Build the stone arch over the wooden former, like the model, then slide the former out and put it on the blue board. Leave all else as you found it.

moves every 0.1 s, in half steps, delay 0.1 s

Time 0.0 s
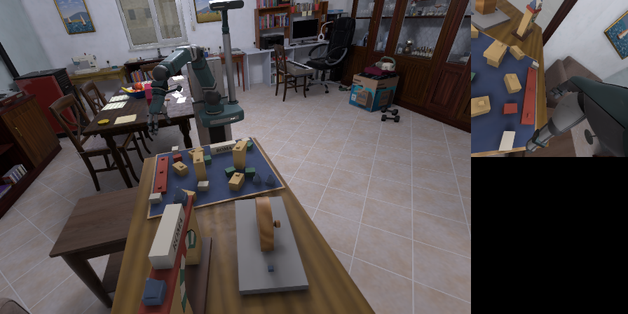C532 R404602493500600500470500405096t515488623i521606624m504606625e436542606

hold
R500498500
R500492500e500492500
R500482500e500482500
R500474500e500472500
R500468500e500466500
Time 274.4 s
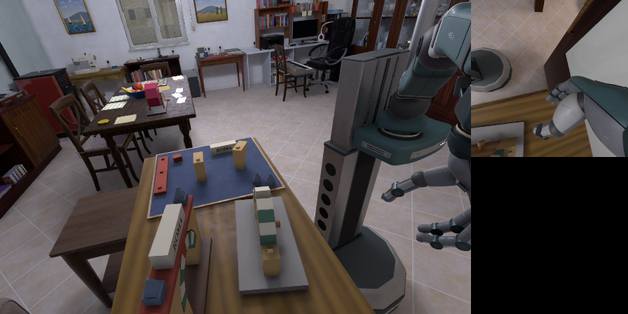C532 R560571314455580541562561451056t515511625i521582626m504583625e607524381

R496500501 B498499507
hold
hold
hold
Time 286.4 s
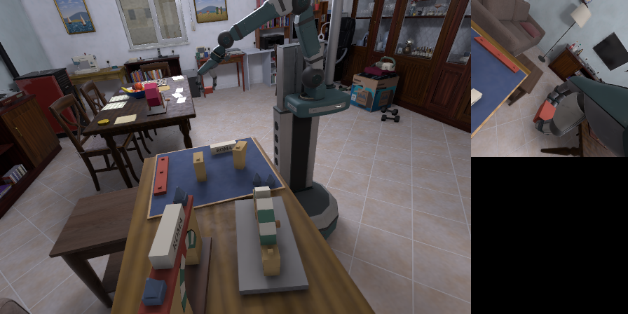C532 R459574542498600504401499487035t515520624i521569626m504570625e572495554

R516484515
hold
hold
hold
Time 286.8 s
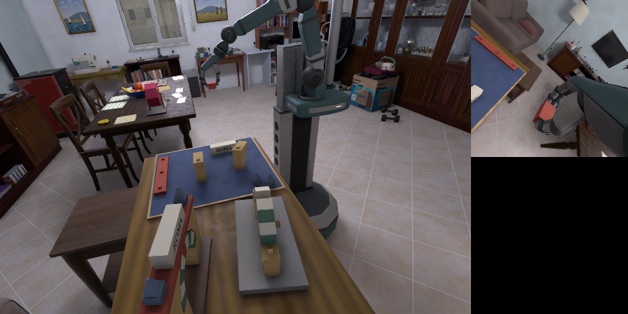C532 R461571544500600504401500488035t515520624i521569626m504570625e575494554

B501500501
B508500511
B522501528
B536501545
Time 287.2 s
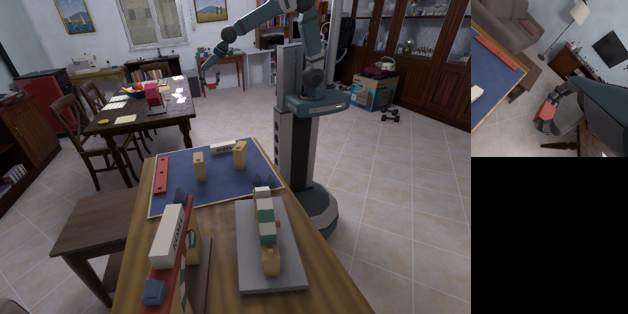C532 R462571540500600504401500486035t515520624i521569626m504570625e576494549

R503500492 B545502554
B547502558
R501498502 B543502553
B532501540
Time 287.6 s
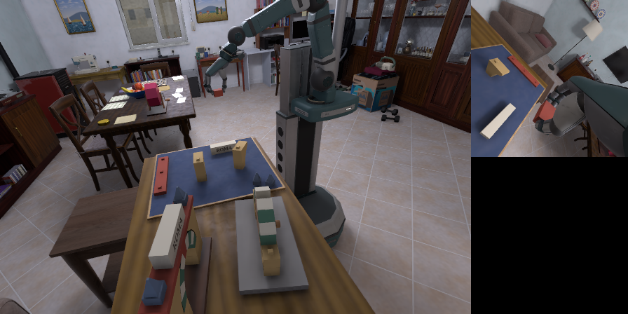C532 R473572505499600504404500472035t515520624i521569626m504570625e583494534

B518501523
hold
R497500507
hold
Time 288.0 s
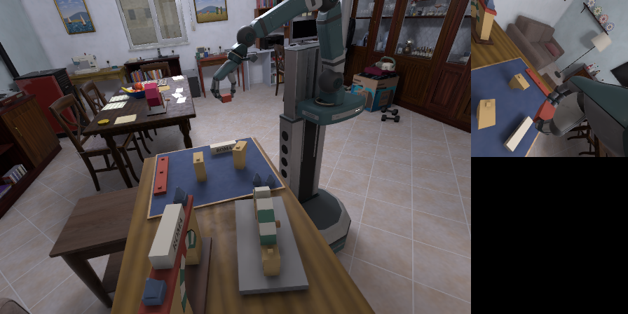C532 R481571488499600504407500464035t515520624i521569626m504570625e588494525

hold
hold
hold
hold
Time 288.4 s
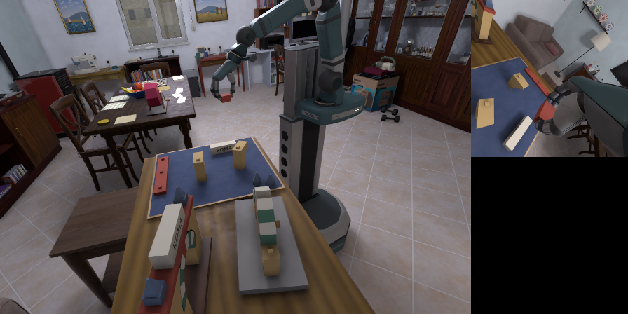C532 R481571488499600504406500465035t515520624i521569626m504570625e588494525

hold
hold
B503500498
B510500496
B517500492
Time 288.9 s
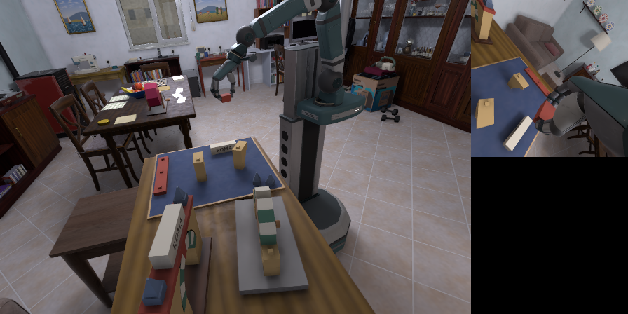C532 R481571488499600504406500465035t515520624i521569626m504570625e589494523

B524500488
B530499484
B537499481
B543499481
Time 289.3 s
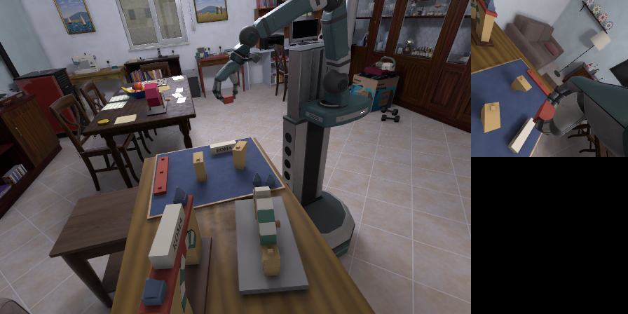C532 R484571482499600504406500467035t515520624i521569626m504570625e592494516

B548499480
R500500500 B553499477
B558498475
B562498473
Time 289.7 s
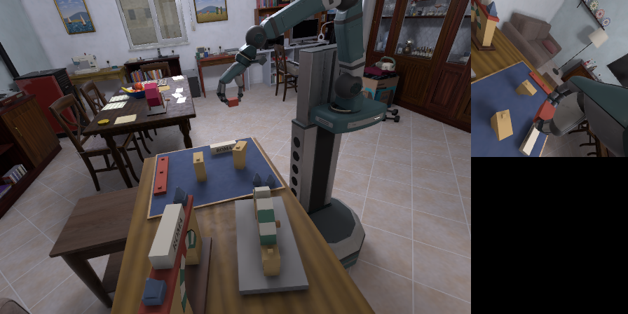C532 R489571471499600504404500473035t515520624i521569626m504570625e600494498

B565498474
B568498473
B571498471
B572498471
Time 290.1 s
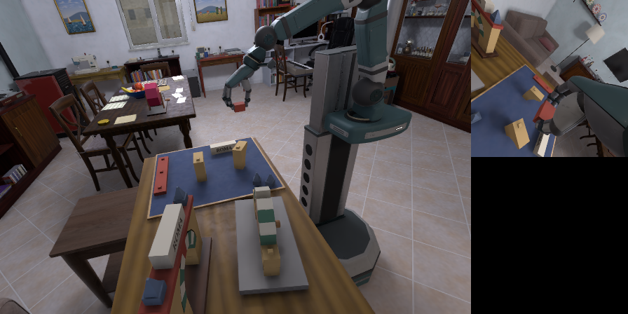C532 R496571452500600504402500482035t515520624i521569626m504570625e609494465

B572498471
B572498470
B572498471
B570498472
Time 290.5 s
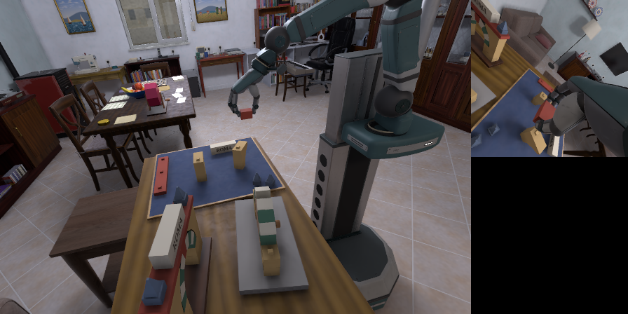C532 R501571433500600504400500491035t515520624i521569626m504570625e615494436

B568498472
B566498473
B563498475
B559498477
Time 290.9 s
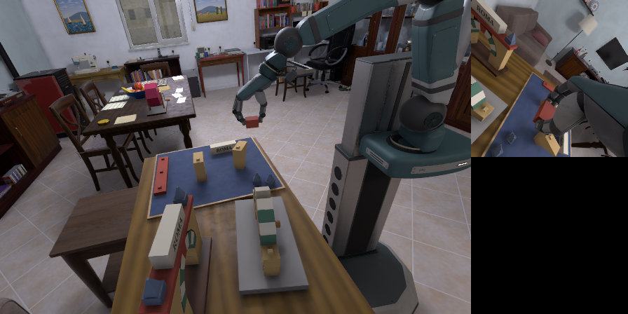C532 R505571415500600504400500500035t515520624i521569626m504570625e618494408

B554498479
B550498481
B544499483
B538499486
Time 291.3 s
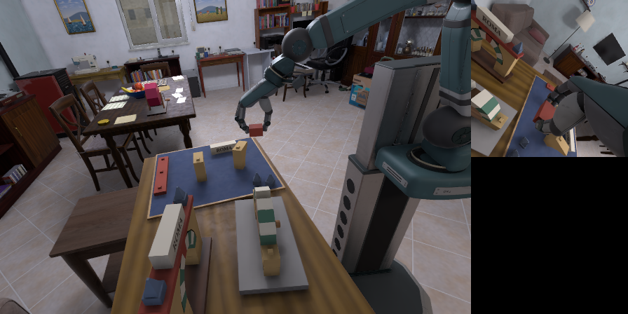C532 R506571400501600505400500507035t515520624i521569626m504570625e619494387

B532499488
B526499490
B519499494
B512499496
